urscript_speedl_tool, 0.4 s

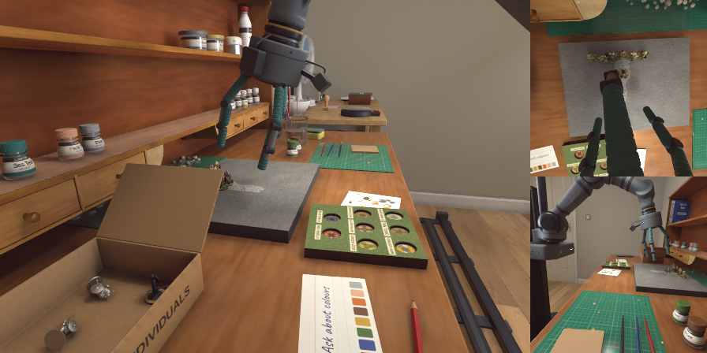R -30 145 577, -29 95 8, -36 -18 91, 105. Base. Camera 245, -1 32 95, 100 2 0

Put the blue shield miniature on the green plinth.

speedl(in_tool([0.025, 0.034, 0.011, -0.01, 0.02, -0.05]), a=5)
rq_move(46)
set_base([0.000, 0.000, 0.000])
